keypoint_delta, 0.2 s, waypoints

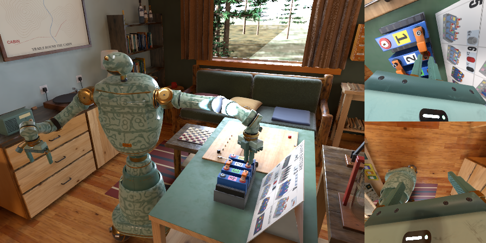R -814 754 1164, 1 100 9, -98 0 17, 110. L 299 646 970, 1 100 0, 57 -1 -82, 16. Base. Camera 802, -1 41 91, 100 2 0

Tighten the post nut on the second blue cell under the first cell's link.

R500501498500499503500500503 L500511500502499503497499499 B500500500
